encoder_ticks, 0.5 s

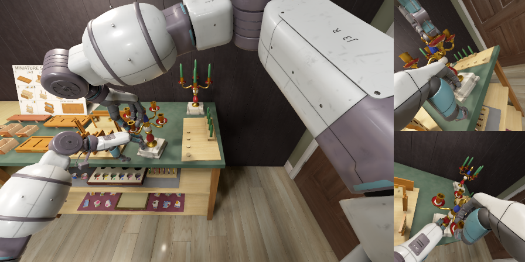R joints 141 16 -111 98 83 -99 135, 733 11 224, 0 0 -100, 54 -84 0, 13, tips 21 41 153, 34 75 154, 9 76 154. L joints 65 28 -31 94 79 -65 -42, 770 41 42, 13 -34 -93, -30 88 -36, 61, tips 22 -17 153, 30 -99 154, 6 -99 154. Torso joints 418. Base. Head -24 40. Camera 217 -35 561, 71 -32 -63, -41 -91 0
3650,2226,782,3166,2996,923,3584,13,21,41,153,34,75,154,9,76,154,2791,2371,1695,3117,2951,1308,1575,61,22,-17,153,30,-99,154,6,-99,154,418,0,0,2048,1773,2498

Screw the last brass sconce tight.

3666,2294,774,3255,2882,1072,3346,18,21,39,153,34,78,154,8,78,153,2798,2368,1680,3103,2938,1294,1584,46,22,-17,153,30,-99,154,6,-90,155,417,0,0,2048,1773,2498
